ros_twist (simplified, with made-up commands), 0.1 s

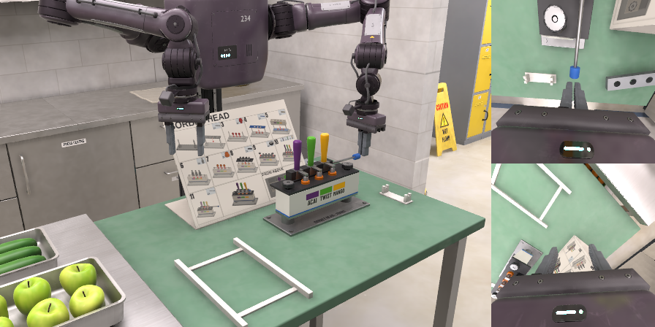R 387 -316 242, 0 0 -100, -71 -70 1, 60. L 439 251 128, 0 -1 -100, -100 0 0, 4. Base. Camera 1337 -796 604, -77 53 -36, 57 82 -2

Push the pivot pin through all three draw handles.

right_twist: {linear: {x: 0.000, y: 0.000, z: 0.000}, angular: {x: 0.00, y: 0.00, z: 0.00}}
right_gripper: {position: 0.060}
left_twist: {linear: {x: -0.005, y: -0.073, z: -0.004}, angular: {x: 0.00, y: 0.00, z: 0.00}}
left_gripper: {position: 0.007}
cmd_vel: {linear: {x: 0.000, y: 0.000}, angular: {z: 0.00}}
